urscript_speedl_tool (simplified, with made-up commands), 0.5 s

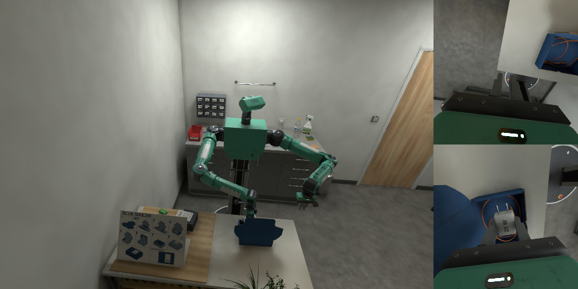R 238 1100 931, 0 100 1, 6 -1 100, 39. L 575 981 933, 0 100 9, -100 0 5, 16. Base. Camera 2122, 1 49 87, 100 -2 0

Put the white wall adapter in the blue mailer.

right: speedl(in_tool([-0.028, -0.002, 0.004, 0.01, -0.01, -0.02]), a=5)
right: rq_move(178)
left: speedl(in_tool([0.000, 0.001, 0.000, 0.00, 0.00, 0.00]), a=5)
left: rq_move(218)
set_base([0.000, 0.000, 0.000])
